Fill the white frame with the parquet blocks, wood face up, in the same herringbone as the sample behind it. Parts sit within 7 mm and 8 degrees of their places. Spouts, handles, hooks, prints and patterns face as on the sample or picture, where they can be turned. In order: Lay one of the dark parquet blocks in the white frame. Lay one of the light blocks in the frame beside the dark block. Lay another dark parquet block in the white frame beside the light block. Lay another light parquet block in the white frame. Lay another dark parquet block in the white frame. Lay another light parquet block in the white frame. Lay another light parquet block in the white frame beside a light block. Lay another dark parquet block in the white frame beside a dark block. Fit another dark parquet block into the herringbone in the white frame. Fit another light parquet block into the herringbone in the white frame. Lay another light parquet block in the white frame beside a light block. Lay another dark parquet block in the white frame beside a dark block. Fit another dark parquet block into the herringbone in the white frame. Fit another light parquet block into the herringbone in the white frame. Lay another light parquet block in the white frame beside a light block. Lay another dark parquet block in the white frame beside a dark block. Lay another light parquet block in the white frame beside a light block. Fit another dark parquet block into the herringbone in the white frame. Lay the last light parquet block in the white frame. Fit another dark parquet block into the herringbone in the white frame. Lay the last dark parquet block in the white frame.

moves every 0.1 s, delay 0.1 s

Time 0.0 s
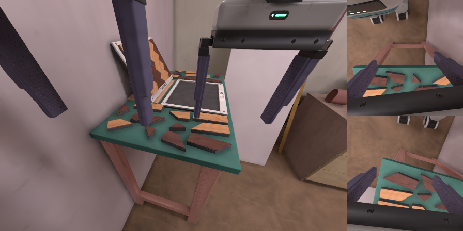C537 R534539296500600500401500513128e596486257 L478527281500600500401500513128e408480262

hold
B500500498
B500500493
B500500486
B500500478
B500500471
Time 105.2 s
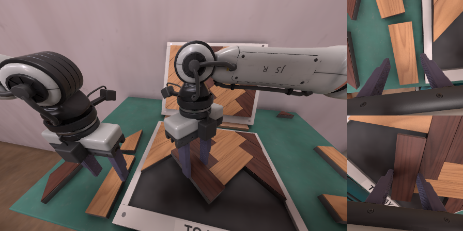C537 R520580290510598486583500556053e586516283 L461583287500600500599500485069e388510273

R500506503500499500500
R500508502
R500509501
R500509502
R501509503
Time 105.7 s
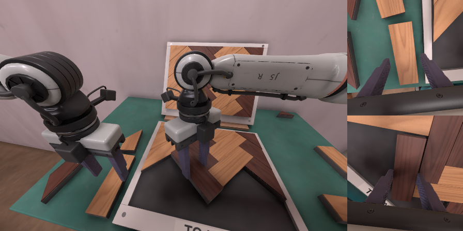C537 R520583291510598486582500557053e586518284 L461583287500600500599500485069e388510273

R501506504
R501503503
R501501502
R501501501500500500510
R500501501500500500508
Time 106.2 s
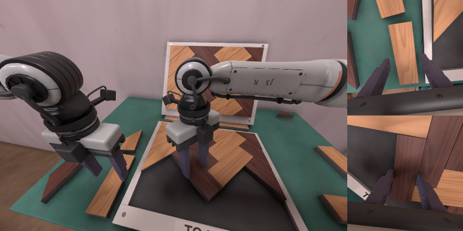C537 R520586293510598486582500557053e586520284 L461583287500600500599500485069e388510273

hold
hold
hold
hold
R500499500
R500495500
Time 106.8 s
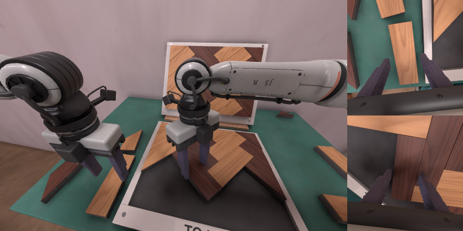C537 R520586293510598486582500557061e586520284 L461583287500600500599500485069e388510273

R502491500
R508489500500501500500
R516489501501503500508
R531492502501506501500
R546495502501507501500
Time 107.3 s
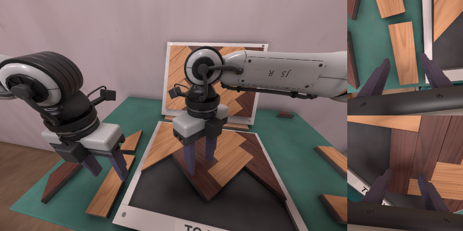C537 R525581293509599486584500554061e590518282 L461583287500600500599500485069e388510273

R555496503502508501500e548501473
R558496503502509501500e548502468
R558497503502510500500
R559498503502510500500
R559498503502509500500
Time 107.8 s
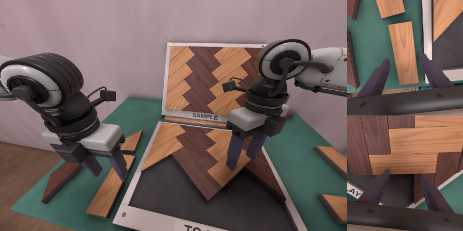C537 R556580295504599489592500538069e615520267 L461583287500600500599500485069e388510273

R559498503502509500500
R558499503502509500500
R559500503502510500500
R559501504502510500500e517509467
R559502503502509500500e513507470
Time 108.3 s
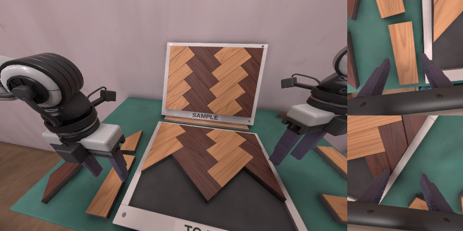C537 R590579297501600493598501521069e633527245 L461583287500600500599500485069e388510273

R559503503502509499500e511508472
R559504504503509499500
R559505504503510499500
R559506504502510499500
R555506503502509499500
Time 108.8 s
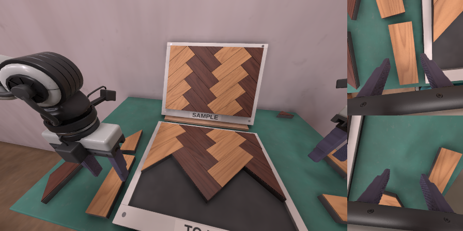C537 R623581299499600497600501502069e638532230 L461583287500600500599500485069e388510273

R550505503502508499500
R536503503502506499500
R522502503
R510501502501501499500
R502500501
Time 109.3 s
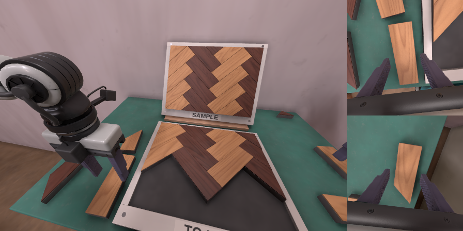C537 R643583300499600499600501491069e639534227 L461583287500600500599500485069e388510273

hold
hold
hold
L500504500
L500507500
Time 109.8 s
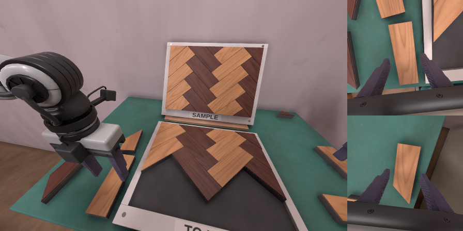C537 R643583300500600500600500491069e639534227 L461583287500600500599500485069e388510273

L500510500
L500512499
L500511499
L500508500
L500505501
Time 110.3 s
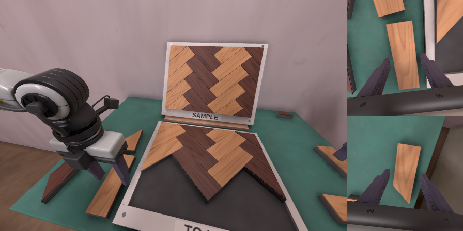C537 R643583300500600500600500491069e639534227 L461589287500600500599500485069e388511274

L500503501500500500460
L500501500500500500460
L500500500500500500460
L500500500500500500460
L500499500500500500490
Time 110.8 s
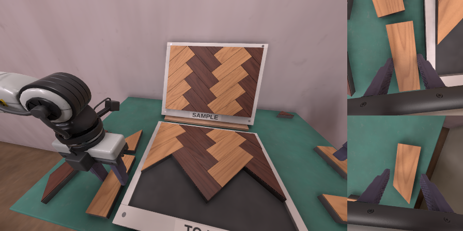C537 R643583300500600500600500491069e639534227 L461590287500600500599500485053e388512275

L500495500500500500490
L500490500500500500490
L500484500
L501479500e500491494
L507481499500502500500e506487499
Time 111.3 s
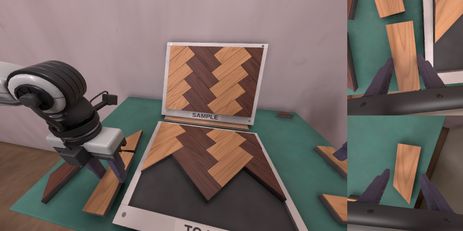C537 R643583300500600500600500491069e639534227 L461585287500600500599500485053e388511274

L517485498500505500500e515484507
L533489496500509500500e530480518
L547493494500513500500e544477525
L555495493500515500500e553478527
L559496493500516499500e558483525
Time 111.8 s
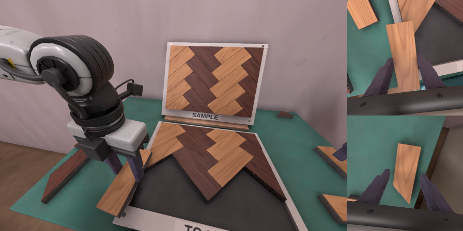C537 R643583300500600500600500491069e639534227 L478578285499600500595501469053e401501280

L560497493499517499500e560488521
L561498493499517499500
L561499493500517499500
L561501493500517498500
L561503493500516498500
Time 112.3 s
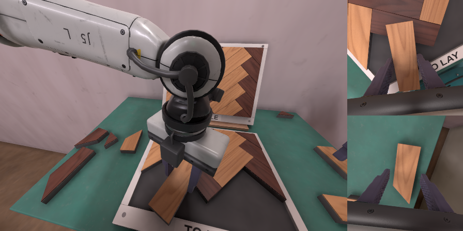C537 R643583300500600500600500491069e639534227 L512577281499600500580501440053e436495291

L560504493501516499500
L557505493501516499500
L551505495500514499500
L537503497500510499500
L522502499500507499500
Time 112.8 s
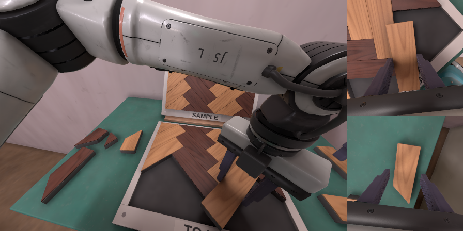C537 R643583300500600500600500491069e639534227 L542580277499600500560500420053e467501291

L510501501
hold
L500500501
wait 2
L500503501
L500506502
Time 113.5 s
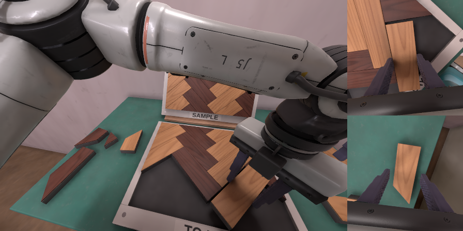C537 R643583300500600500600500491069e639534227 L546580277500600500556500417053e473503290

R500502500 L500509502
R500505500 L500510501e501500500
R500508500 L501506503
R500509500 L501502505
R500510500 L501502504
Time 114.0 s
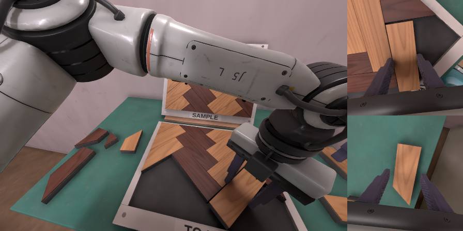C537 R643585300500600500600500491069e639535227 L546584278500600500556500417053e473504290

R500510500 L500503502
R500508500 L500504500
R500505500 L500504500
R500503500 L500503500
R500502500500500500460 L500503499500500500510
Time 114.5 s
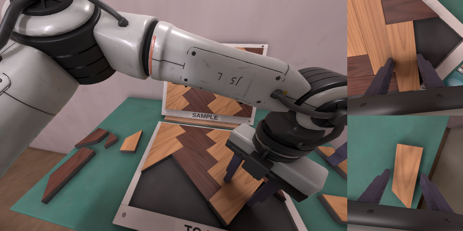C537 R643590300500600500600500491069e640536226 L546586279500600500556500417053e474505291

R500501500500500500460 L500502499500500500508
R500500500500500500460 L500500500
R500500500500500500460
R500500500500500500490
R500500500500500500490
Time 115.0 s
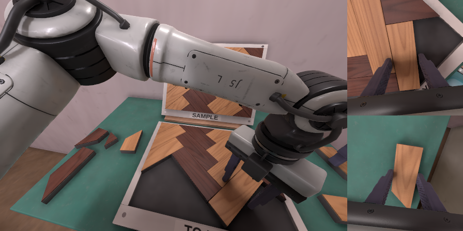C537 R643590300500600500600500491053e640536226 L546587279500600500556500417061e474505291

R500499500500500500490 L500499500
R500495500 L500495500
R500489500 L499491500
R499483500 L493489502500499500500
R498479500 L486488506499498501508
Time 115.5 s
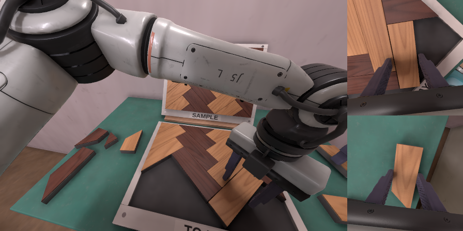C537 R643587300500600500600500491053e640535226 L546584279500600500556500417061e473504291

R491480500500502500500 L474491512498496503500
R481485499500504500500 L462495516497495504500
R465491498500506499500e499494501 L455497519497494504500
R449494497500508500500 L451497520496494505500
R440496496500510500500 L450496520496494505500
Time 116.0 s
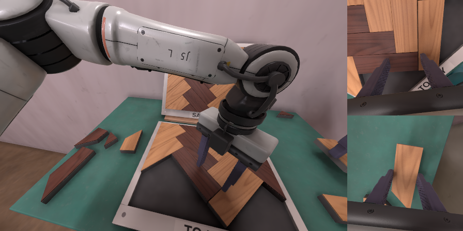C537 R631579299501600500599499484053e639532227 L527580287494600495564500423069e459502295

R436497495499511501500 L451497520496493505500
R433497495499511501500 L451497520496493505500
R433497496500511501500 L451497521496494505500e464501500
R433498496500511501500 L452498521496494505500e466502498
R433498495500511501500 L452498520496493505500e467505497
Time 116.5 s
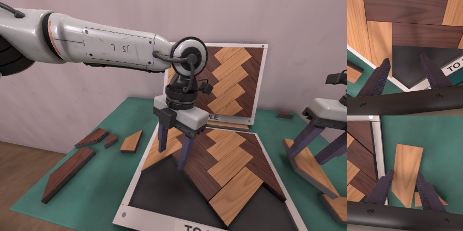C537 R596577297501600500593499464053e637529235 L500579299487598486573499431069e436504297

R433499496500511501500e482483534 L451499520495493505500e468507496
R433499496500511501500e476481537 L451499521495494504500e470507495
R432500496499511501500e472482540 L452500521496494504500
R432500496500511502500e465483541 L452500521496494504500
R433501496500511501500e460483540 L452502521496494504500
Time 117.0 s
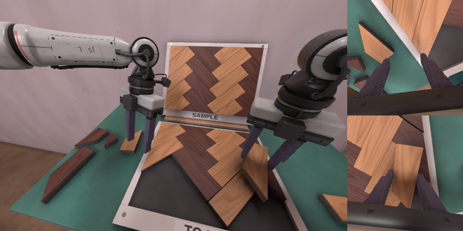C537 R559577294501600500583499445053e625520255 L473578310483595475581499441069e418508294

R433502496500511501500e454483538 L452503520495493504500
R432502496500511501500e450485535 L452503521495493504500
R432503496500511502500e447487530 L452504521495494504500
R432503496500511502500 L453504521495494504500
R433503497500511501500 L453504521496494504500
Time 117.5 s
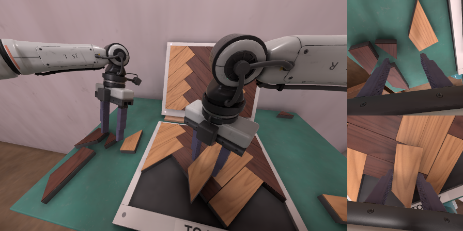C537 R522578292501600500570499428053e598510275 L445580322481591463588499453069e408513292

R436503497500510501500 L455504520496494503500
R442503496500509501500 L460503518496495502500
R458503497501507501500 L472502513497497502500
R474502499501504501500 L483501508499498502500
R488500501500502502500 L493500504
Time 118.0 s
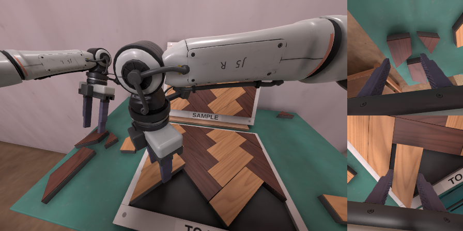C537 R494580289501600500557499418053e569507282 L425582331482587454592499462069e406519293

R496499500 L499500501500500501500
hold
hold
R500503503
R501507504
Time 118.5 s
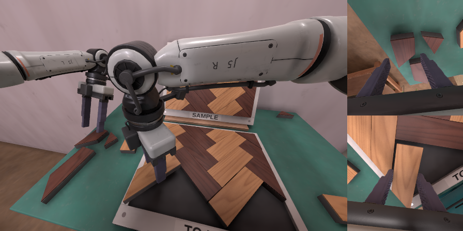C537 R491580290500600500556500417053e566507283 L424582331481587454593500462069e406519294

R501509503 L500502501
R500509501 L500505500
R501506502 L500508500
R502503504 L500510500
R502502504 L500511500
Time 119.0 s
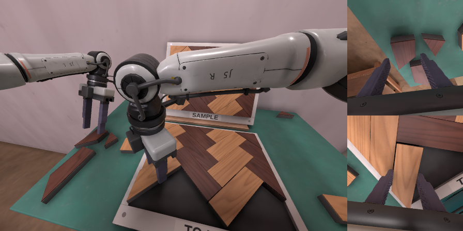C537 R492584291500600500556500417053e566509284 L424584331481587454592500462069e406520294

R501503501 L500510500
R500504500 L500507500
R500505500 L501505500
R500504500 L501504500
R500502500500499500510 L500502500500500500460
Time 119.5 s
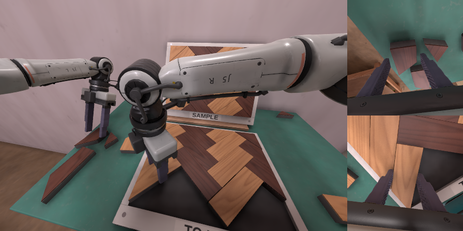C537 R492586292500600500556500417053e567510284 L424589331481587454593500462069e406522294

R500501500500499500508 L500501500500500500460
L500500500500500500460
L500500500500500500460
L500500500500500500490
L500500500500500500490
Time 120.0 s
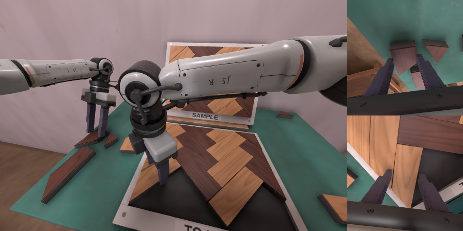C537 R492587292500600500557500418061e567511284 L424589331481587454593500462053e406522294

R500499500 L500499500500500500490
R499495500 L500495500
R500491500 L500490500
R507489498500497500500 L500484500
R515489498500492500508 L502479500
R527492495500484500500 L508480497500499500500e504487498
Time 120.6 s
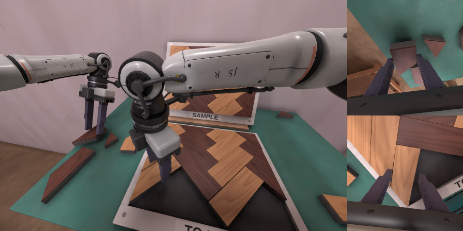C537 R494583292500600500560500420061e568509284 L424584331481587454593500462053e406520294

R539495493500477500500 L516484493500497500500e505486498
R547496491500473500500 L530490487500494500500e505490499
R550497491500471499500 L543495481499491500500e506493500
R550497491500470499500 L552496478499490500500
R550497490499470500500 L556496477500489500500
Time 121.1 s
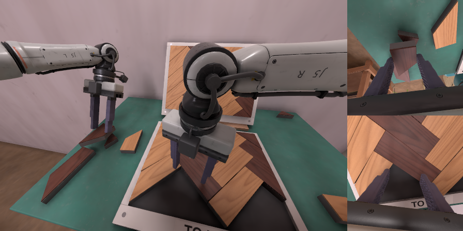C537 R518580287500600501590500457069e590511280 L440577325486587452596500472053e409515293

R551498490499470499500 L557497476500488499500
R551498491500470499500 L557497475500488499500
R550498491500470499500 L557497476500488499500e517492504
R551499490499470499500 L557498476499488499500e519491504
R551500490499470499500 L557498476499489499500
